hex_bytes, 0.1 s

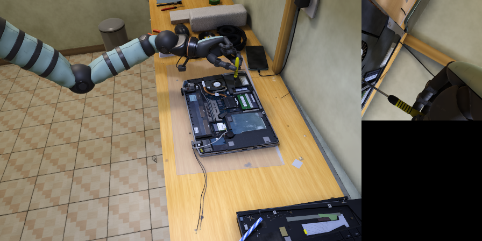R 133 491 686, 63 18 -76, 77 1 64, 4, tips 14 36 124, 21 55 125, 5 55 125, -12 43 56, -28 40 51. Base. Camera 610, -6 73 69, 100 8 0

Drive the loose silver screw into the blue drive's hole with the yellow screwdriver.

8028037F990380982BFFF800800800800800800800800800800800800800800800800800800
